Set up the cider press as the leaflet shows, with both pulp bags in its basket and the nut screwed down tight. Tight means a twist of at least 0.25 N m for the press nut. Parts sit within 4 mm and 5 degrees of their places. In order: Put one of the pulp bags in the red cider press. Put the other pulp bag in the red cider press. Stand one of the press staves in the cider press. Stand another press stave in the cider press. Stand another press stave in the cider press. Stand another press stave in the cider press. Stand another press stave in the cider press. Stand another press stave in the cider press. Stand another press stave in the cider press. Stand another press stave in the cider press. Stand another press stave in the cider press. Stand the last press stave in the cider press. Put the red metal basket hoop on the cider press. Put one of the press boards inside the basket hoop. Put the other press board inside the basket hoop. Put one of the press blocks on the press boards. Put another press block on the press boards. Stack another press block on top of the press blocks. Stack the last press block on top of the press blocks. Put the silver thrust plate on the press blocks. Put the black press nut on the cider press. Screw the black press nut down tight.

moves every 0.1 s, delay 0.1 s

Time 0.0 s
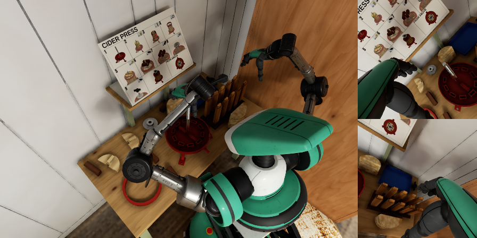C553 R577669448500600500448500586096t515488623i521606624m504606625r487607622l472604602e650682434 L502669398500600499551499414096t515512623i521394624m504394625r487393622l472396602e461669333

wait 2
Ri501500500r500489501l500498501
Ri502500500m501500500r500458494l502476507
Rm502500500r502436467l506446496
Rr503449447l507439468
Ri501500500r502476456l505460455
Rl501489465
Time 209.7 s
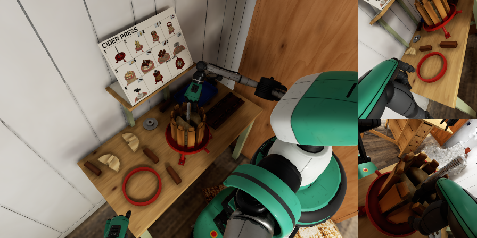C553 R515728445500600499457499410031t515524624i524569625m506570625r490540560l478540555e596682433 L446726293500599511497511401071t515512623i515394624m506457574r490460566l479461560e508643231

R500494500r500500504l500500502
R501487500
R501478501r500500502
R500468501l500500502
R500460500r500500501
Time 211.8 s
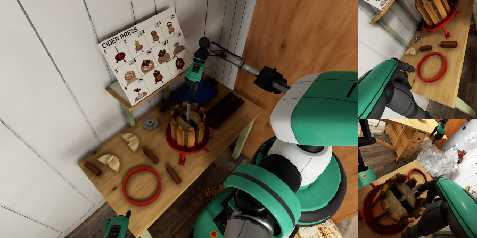C553 R515695445501600499457499410072t515489623i516605624m506545578r490540566l479539560e594671436 L446726293500599511497511401071t515512623i515394624m506457574r490460566l479461560e508643231

Rm500499495
Rt500503501i499499500m500499497
R498500499t500510501i499494501
R495500498500501501500t500515501i499490501
R492497501500502502500t500513500i500490500
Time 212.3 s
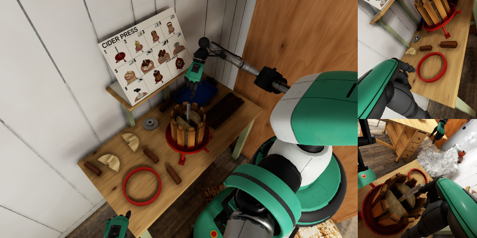C553 R514695445500600499457499410058t515497625i515597626m506544575r490540566l479539560e594671436 L446726293500599511497511401071t515512623i515394624m506457574r490460566l479461560e508643231

R492494506501502502500t500511500
R489492506501502502500t500512500i500492499
R486494501501502502500t500515500i500489500
R483498492501502502500t500513500i500488500
R482505482501502501500t500510500i500488500
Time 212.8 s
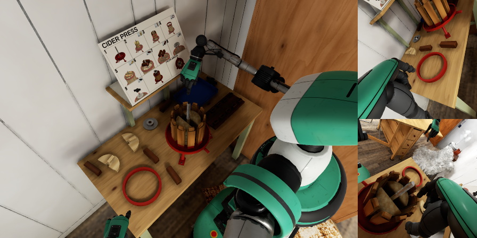C553 R508693445497600500454499411030t515517624i515581625m506544575r490540566l479539560e589668435 L446726293500599511497511401071t515512623i515394624m506457574r490460566l479461560e508643231

R482511473501502501500t500499500i500495500e497509496
R483515467501501502500t501503499i501495499m500500499r500500499l500500499
R487516469501501502500t500499500i500497500r499500500l501500500
R493516475t500503500i500496500l501500500
R497511484500501501500t500503500i500497500l500500501
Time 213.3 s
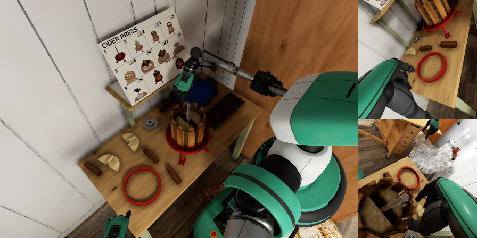C553 R500700431495600502452499412023t515520624i515573625m506544574r490540566l479539559e589674432 L446726293500599511497511401071t515512623i515394624m506457574r490460566l479461560e508643231

Rt500506499i500495499r500500499l500500499
Rt500501500i500498500m500500501r501500500l499500500
Rt500503500i500496500m500499500l500500499
Rt500498501i500502501m500500501l500500501
Rt500502500i500498500l501500500 B501504500
Rt500499500i500501500 B505515500
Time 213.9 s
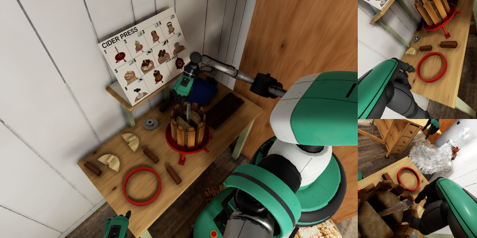C553 R500701430494600502451499413018t515524624i515570625m506543574r491540566l478539560e589676432 L446726293500599511497511401071t515512623i515394624m506457574r490460566l479461560e508643231

Rt500499500 B510530500
B514544500
B517553500
B519557500
B518556500
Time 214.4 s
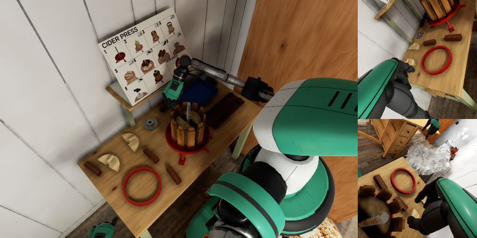C553 R482701420494600502451499413019t515523624i516570625m506544575r491540566l479539559e568676422 L428726284500599511497511401071t515512623i515394624m506457574r490460566l479461560e487643220

B516549499
B512538499
B508523500
hold
hold
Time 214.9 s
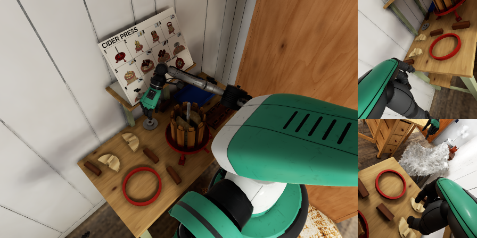C553 R463701411495600502451500413019t515523624i516570625m506544575r491540566l479539559e553676414 L409727274500599511497511401072t515512623i515394624m506457574r490460566l479461560e472643212

hold
hold
hold
hold
hold
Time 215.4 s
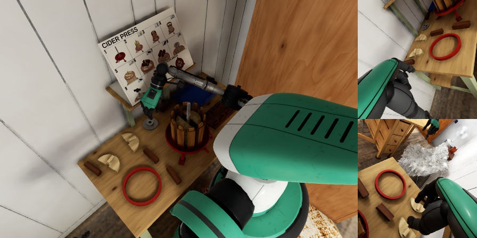C553 R464701411494600502451499413019t515523624i516570625m506544575r491540566l479539559e553676414 L410726275500599511497511401072t515512623i515394624m506457574r490460566l479461560e472643212

hold
hold
hold
R499512493501501501500 L502508511500503502500t500494501i500502500
R498525486502503502500 L505518523499507503500t500489502i500507502
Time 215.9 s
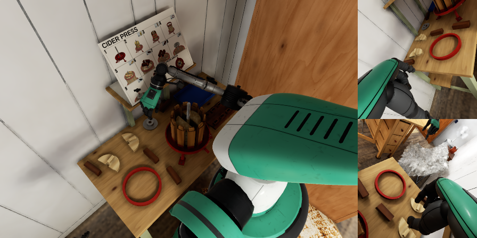C553 R464701411494600502451499413019t515523624i516570625m506544575r491540566l479539559e554677414 L410726275499599511497511401071t515512623i515395624m506457574r490460566l479461560e471644213

R498538479502504504500 L510527535499511505500t500485501i500512501
R498544476503505505500 L511531541499514507500t500487500i500515501
R499550473504506505500 L512534546499515507500t500490500i500512500
R498550471504506505500 L512535546499515507500t500490500i500511500
R498551471504505505500 L513535546500515508500t500487500i500512500
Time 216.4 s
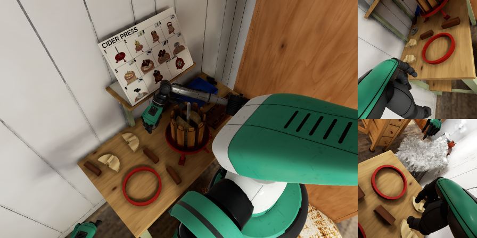C553 R463723400488599508444500417019t515523624i516570625m506544575r491540566l479539559e562691410 L415741295492599510475508404044t515493625i515412625m506457574r490460566l479461560e458650222

R498551472504505505500 L512535546501515508500t500488500i500512500
R499551472504506505500 L513534546501514508500t500490500i500512500
R499551472504506505500 L514535546501514508500t500493500i500505500
R499551472504505505500 L513534546502515508500t500498500i500504500
R498551472504505505500 L513534545502515507500t500501500i500502500
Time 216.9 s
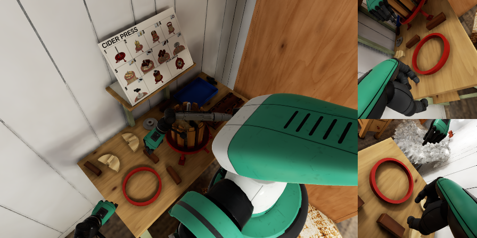C553 R462749386481597517436501423019t515523624i516570625m506544575r491540566l479539559e568703401 L421760318482597514450504414021t515478625i515428625m506457574r490460566l479461560e446661239

R499551475504505505500 L513533544503514507500t501495499i501509499m500500499r500500499l500500499e486524540
R500549480504505504500 L513532542503513507500t500498500i500501500m500499500r500500501l500501500
R502541487503504503500 L511526535502511506500t500499500r500500501
R502531491502502503500 L509519525502508504500r500500501l500500501
R501517496 L504509514
